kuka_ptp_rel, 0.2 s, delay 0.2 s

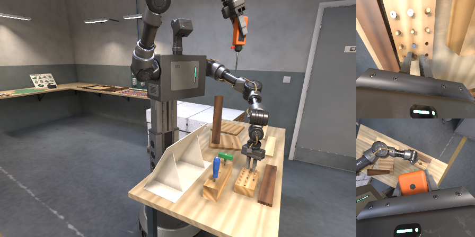R joints 147 8 -111 66 -70 57 101, 540 -38 734, 20 38 -90, 88 -47 0, 42. L joints 74 5 -109 56 -65 -2 -122, 578 109 63, 0 0 -100, -100 -9 0, 21. Torso joints 877. Base. Camera 1084 -772 636, -76 57 -30, 60 80 1

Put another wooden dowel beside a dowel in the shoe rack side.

R: PTP_REL {A1 0.00, A2 0.05, A3 0.02, A4 0.05, A5 0.00, A6 -0.02, A7 0.00}
R: GRIP(31.8)
L: PTP_REL {A1 -0.08, A2 -0.21, A3 0.09, A4 -0.33, A5 -0.11, A6 0.02, A7 0.36}
L: GRIP(0.0)
